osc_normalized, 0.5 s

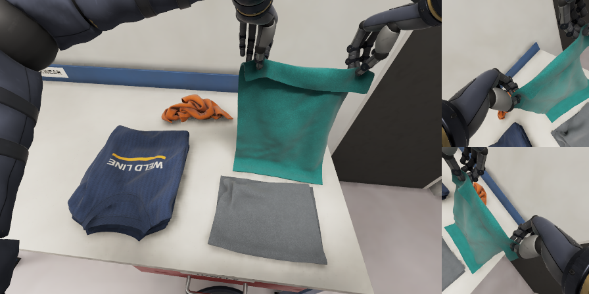R 572 -245 1161, 4 1 -100, 93 38 5, 2, tips 14 41 123, 21 58 125, 4 58 125, -13 55 122, -28 56 109. L 574 -35 1162, 5 -1 -100, -97 24 -5, 2, tips 16 -43 122, 21 -60 125, 4 -60 124, -12 -55 122, -28 -57 109. Base. Head 6 49. Camera 128 8 1379, 66 7 -75, 10 -100 0

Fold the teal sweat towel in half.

[0.211, -0.001, -0.174, 0.000, 0.000, 0.000, 1.00, 0.000, 0.000, 0.000, 0.000, 0.000, 0.000, 0.000, 0.000, 0.000, 0.000, 0.000, 0.000, 0.000, 0.000, 0.000, 0.210, 0.001, -0.175, 0.000, 0.000, 0.000, 1.00, 0.000, 0.000, 0.000, 0.000, 0.000, 0.000, 0.000, 0.000, 0.000, 0.000, 0.000, 0.000, 0.000, 0.000, 0.000, 0.000, 0.000, 0.000, 0.000, 0.000]
